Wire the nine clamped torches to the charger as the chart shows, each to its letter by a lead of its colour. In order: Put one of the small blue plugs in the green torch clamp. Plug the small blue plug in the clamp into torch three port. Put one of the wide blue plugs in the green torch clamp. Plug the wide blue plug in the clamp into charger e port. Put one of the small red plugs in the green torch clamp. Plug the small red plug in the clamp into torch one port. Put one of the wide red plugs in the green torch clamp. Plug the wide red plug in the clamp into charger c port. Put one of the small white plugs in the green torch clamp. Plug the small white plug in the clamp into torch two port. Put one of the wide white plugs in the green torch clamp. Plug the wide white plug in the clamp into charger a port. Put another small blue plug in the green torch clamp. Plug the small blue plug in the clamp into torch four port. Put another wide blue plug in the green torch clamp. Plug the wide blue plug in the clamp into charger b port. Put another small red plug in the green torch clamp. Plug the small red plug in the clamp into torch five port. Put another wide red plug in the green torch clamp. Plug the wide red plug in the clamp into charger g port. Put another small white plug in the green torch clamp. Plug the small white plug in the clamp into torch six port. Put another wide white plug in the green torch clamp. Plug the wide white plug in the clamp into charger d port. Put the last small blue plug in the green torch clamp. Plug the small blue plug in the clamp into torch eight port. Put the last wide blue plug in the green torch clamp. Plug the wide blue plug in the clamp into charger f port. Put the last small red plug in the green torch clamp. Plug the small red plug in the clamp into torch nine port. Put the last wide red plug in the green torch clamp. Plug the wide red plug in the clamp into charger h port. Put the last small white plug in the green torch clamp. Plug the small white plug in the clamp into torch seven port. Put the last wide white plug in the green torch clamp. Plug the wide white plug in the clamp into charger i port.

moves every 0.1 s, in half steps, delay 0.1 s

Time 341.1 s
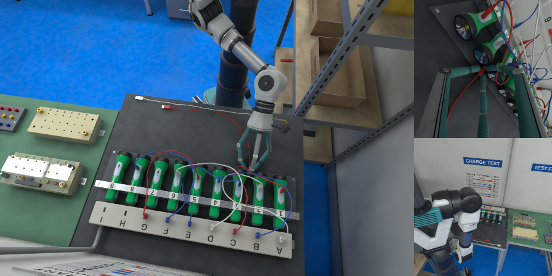C565 R533691306485566427408463486017t500486699i514508699m487508699e496639435

R502488504t500494501i501501500m497501500
R503488512494498500500t500494501
R503494520484496503500t500496501m499500500
R502502530476492506500t500501500
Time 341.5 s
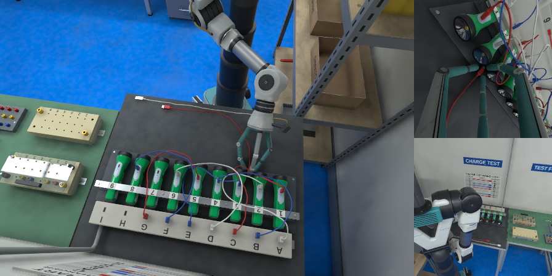C565 R533689306485566427408463486024t500480700i515509699m484509699e496639435

R503508534472492506500
R504508528476492504500t500503499m501500500
hold
Rt500501500
